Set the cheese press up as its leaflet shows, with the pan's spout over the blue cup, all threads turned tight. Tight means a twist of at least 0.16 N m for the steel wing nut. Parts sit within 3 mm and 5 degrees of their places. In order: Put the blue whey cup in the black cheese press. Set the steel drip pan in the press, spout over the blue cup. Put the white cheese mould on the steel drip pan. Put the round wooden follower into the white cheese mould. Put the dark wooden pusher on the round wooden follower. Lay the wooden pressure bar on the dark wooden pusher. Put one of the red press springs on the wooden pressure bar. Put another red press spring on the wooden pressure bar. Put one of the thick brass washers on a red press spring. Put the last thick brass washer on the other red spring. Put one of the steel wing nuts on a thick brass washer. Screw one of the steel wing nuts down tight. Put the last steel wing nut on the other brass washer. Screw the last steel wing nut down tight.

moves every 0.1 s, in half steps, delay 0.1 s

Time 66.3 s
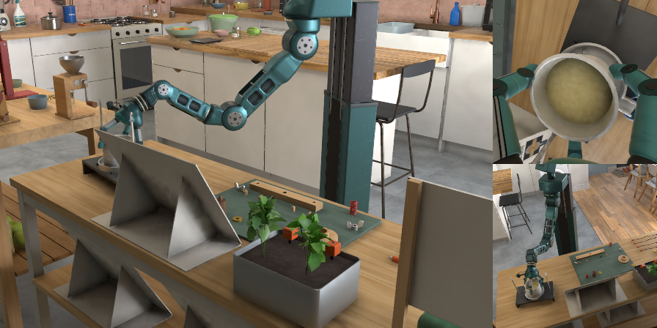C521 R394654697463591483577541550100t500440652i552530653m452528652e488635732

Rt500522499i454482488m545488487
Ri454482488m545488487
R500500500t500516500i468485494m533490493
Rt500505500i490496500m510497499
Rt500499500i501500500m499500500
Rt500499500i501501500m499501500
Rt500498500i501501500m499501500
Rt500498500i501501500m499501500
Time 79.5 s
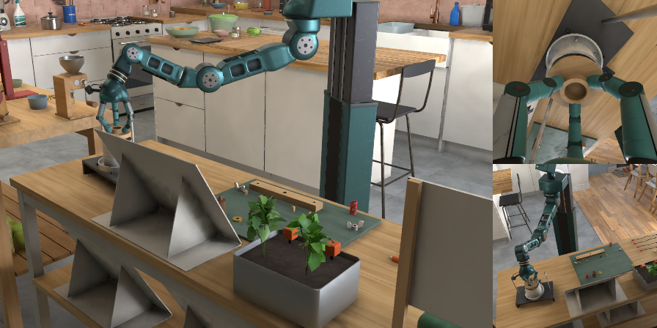C521 R394636698500600501573500568038t500474652i524514652m476514651e467600726

R500516498498500500500i478493490m519490491
R500520498i478493490m519490491
R498518500i478493490m519490491
R498522498i478493490m520490491
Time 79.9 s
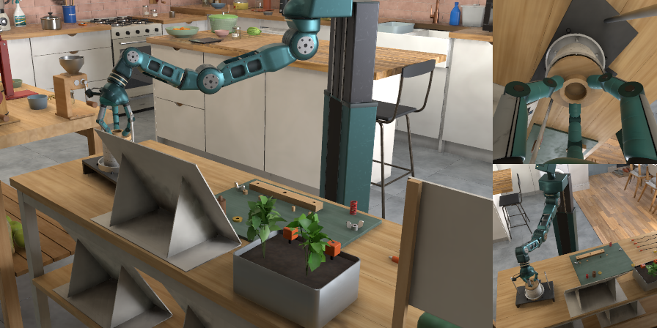C521 R394640698500600500573500568038t500474652i524514652m476514651e468602726

R500526500i478493490m520490491
R500524500i477493490m520490491
R500520500i477493490m520490491
Ri477493490m520490491
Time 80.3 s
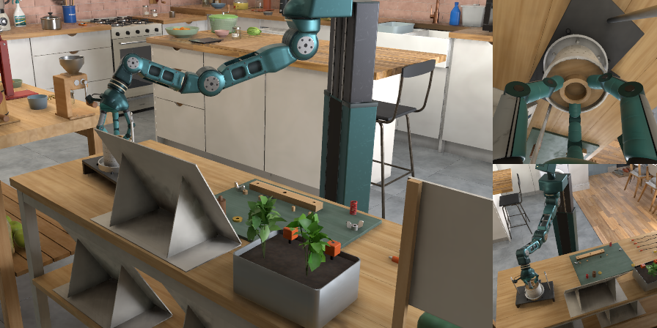C521 R394645698500600500573500568038t500474652i524514652m476514651e468604727

R500504500t499515494i477493490m520490491
Ri477493490m520490491
Ri477493490m520490491
Rt500512495i482493493m516492493
Rt500505499i493498498m506497498
Rt500499500i501500500m499500500
Rt500499500
Rt500498500i501501500m499501500
Rt500498500i502501500m498501500
Rt500496500i503502500m497502500
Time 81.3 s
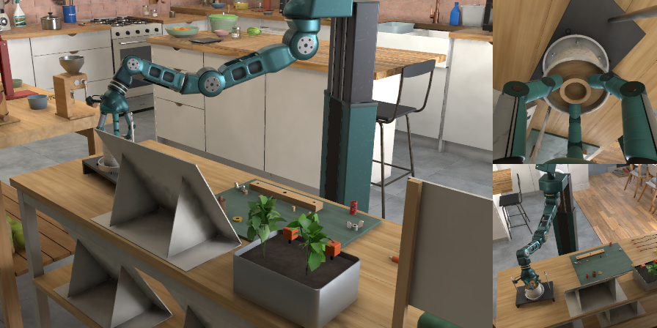C521 R394645698499600500573501568043t500471652i526515652m474515652e468604727

Ri503502500m497502500
Rt500496500i503502500m497502500
Rm497502500
R500500500t500499500i501500501m499501501
R500482500t500504499i495497499m505497499
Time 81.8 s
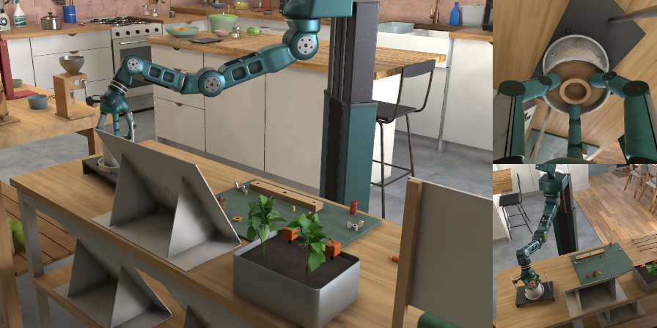C521 R394645698500600500573500568049t500467652i529516652m472516651e468604727

R502460500500500502500t500511497i487492496m513492496
R520436502497498508500t500517494i480488491m520488491
R546428505497494512500t500497502i503502502m497502502
R568438502496492516500t500491503
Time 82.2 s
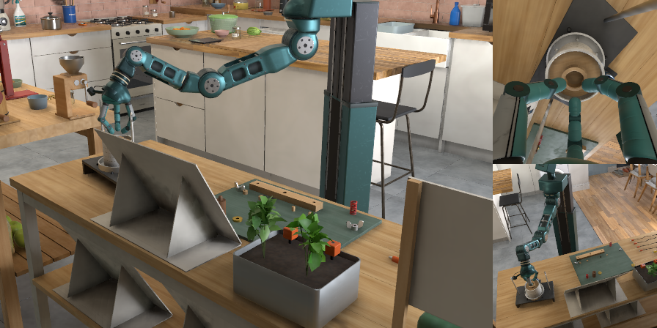C521 R398634698494600498572505570019t500480648i514508647m486508647e470608727

R579456495494490519500
R584476489493486523500t500496501
R585490481491484527500
R583504473491482529500
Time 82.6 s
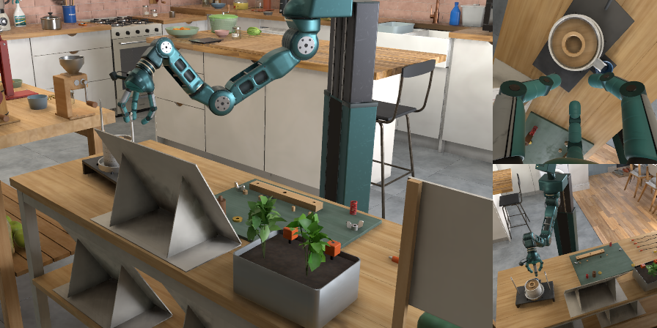C521 R414627696477597492563521575045t500469652i527515653m473515652e480625727

R580512467491480529500
R575518462491478529500
R571524458491478527500
R572528452491476525500
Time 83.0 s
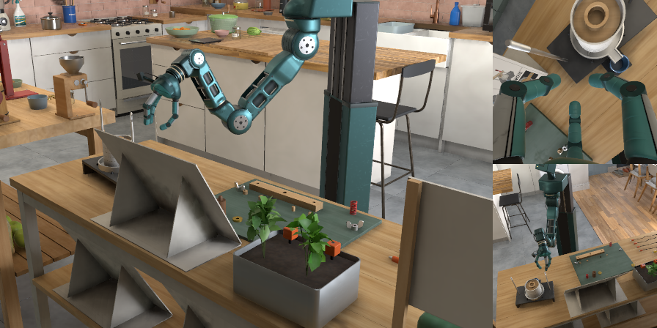C521 R429630688458589481544538581045t500469652i527516653m473515652e496640727

R575532444491472523500
R577534438494468517500
R576536432499468510500
R570536427506466503500
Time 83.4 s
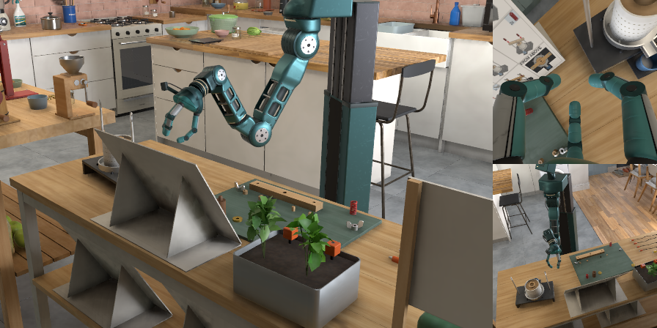C521 R445637675453582468520546586045t500469652i527516653m473515652e511650728

R567536423511466495500
R563536423513466491500
R561534420515466490500
R559532420515466490500
